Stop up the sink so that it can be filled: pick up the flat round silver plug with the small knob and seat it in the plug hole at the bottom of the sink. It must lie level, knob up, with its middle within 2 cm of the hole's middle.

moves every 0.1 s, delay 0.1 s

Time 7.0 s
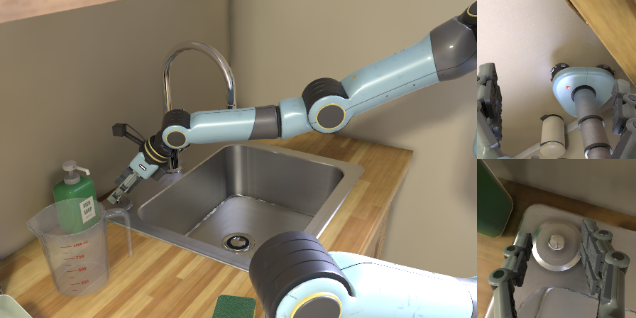C527 R426645487434574510515501599052e543587484 L511624325500600500472500596104e583594346

hold
R500501501
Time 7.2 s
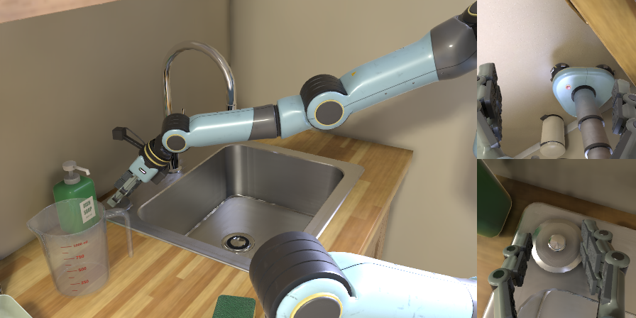C527 R426646487433574510515501599052e542585484 L511624325500600500472500596104e583594346

hold
R500500500500500500460
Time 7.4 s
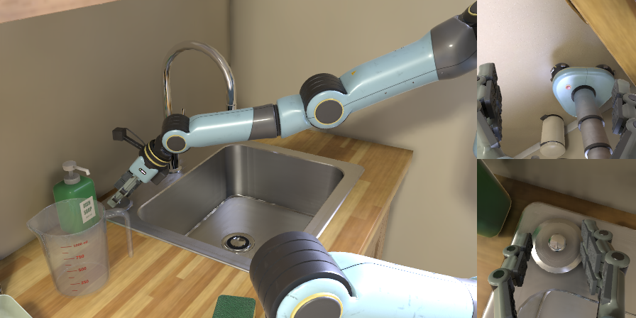C527 R426646487433574510515501599052e541585484 L511624325500600500472500596104e583594346

R501500500500500500460
R501500500500500500460
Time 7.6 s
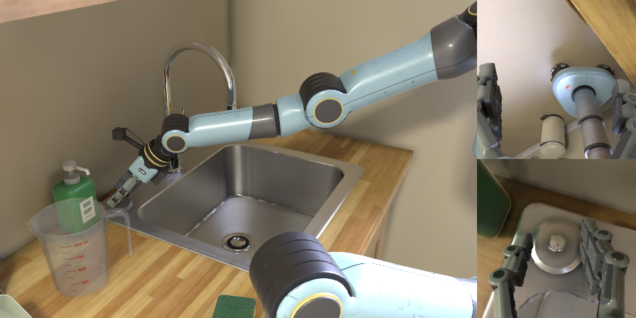C527 R426646487433574510515501599048e541584483 L511624325500600500472500596104e583594346

R501500500500500500460
R500500500500500500469 L500500500
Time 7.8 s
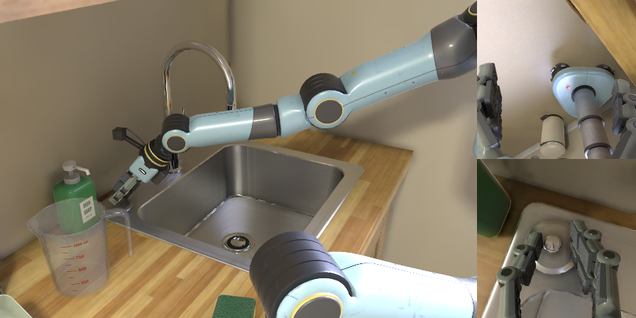C527 R426646487433574510515500599024e541585484 L511624325500600500472500596104e583594346

hold
hold
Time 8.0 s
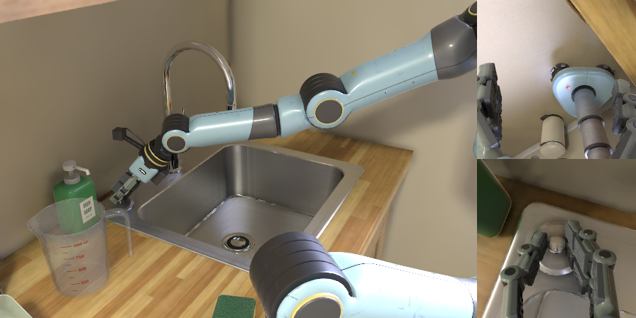C527 R426646487433574510515500599020e541585483 L511624325500600500472500596104e583594346

hold
R501499500
